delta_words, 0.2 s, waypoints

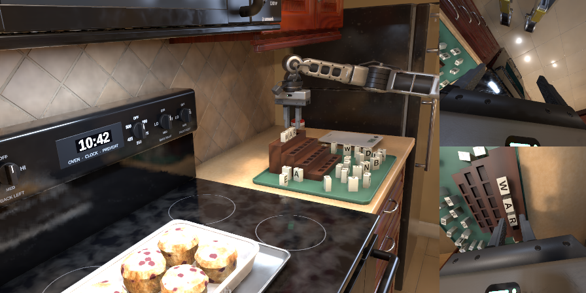R 234 325 1274, 0 100 0, -83 0 56, 29. L 547 193 785, 0 100 0, 25 0 -97, 110. Camera 470, -2 29 96, 100 6 0

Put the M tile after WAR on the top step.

R up 10 near 16 tipaway 0 L right 1 tipaway 0
